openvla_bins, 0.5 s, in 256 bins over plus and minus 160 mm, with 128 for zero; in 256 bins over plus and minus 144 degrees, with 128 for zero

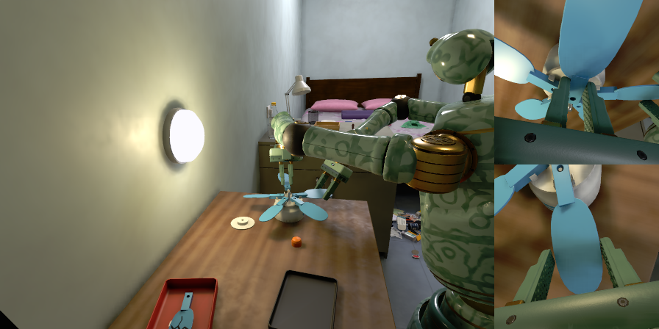R 265 101 1069, -49 86 14, -26 -30 92, 55. L 142 62 1077, 4 100 -4, 100 -5 -3, 17. Base. Camera 1317, -5 -94 -34

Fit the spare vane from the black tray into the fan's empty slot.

128 128 128 128 128 128 127 129 137 130 128 128 128 0 128 128 128
